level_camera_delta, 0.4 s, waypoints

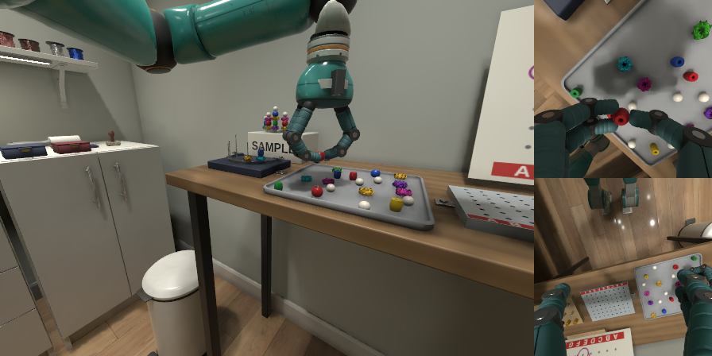R 169 -121 132, 0 100 0, -70 0 71, 126, tips 0 -75 146, 12 74 147, -12 74 147. L 90 68 333, 1 100 1, 98 -1 22, 10, tips 0 14 129, 12 -13 130, -12 -12 130. Base. Camera 924, 0 28 96, 100 0 0

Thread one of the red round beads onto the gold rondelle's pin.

R500500500 L424461578500426500498t500499499i500501500m500501500
